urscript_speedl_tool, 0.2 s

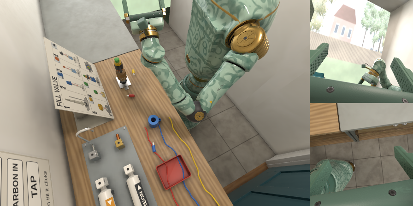R -29 431 982, -39 90 -19, -50 -4 86, 110. L -44 258 558, -18 -55 82, 98 -5 18, 110. Base. Camera 725, 0 88 47, 100 -1 0

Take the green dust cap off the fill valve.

speedl(in_tool([0.000, 0.000, 0.000, 0.00, 0.00, 0.00]), a=5) # right
rq_move(0) # right
speedl(in_tool([0.080, -0.112, 0.063, 0.67, 0.36, -0.06]), a=5) # left
rq_move(0) # left
set_base([0.000, 0.000, 0.00])
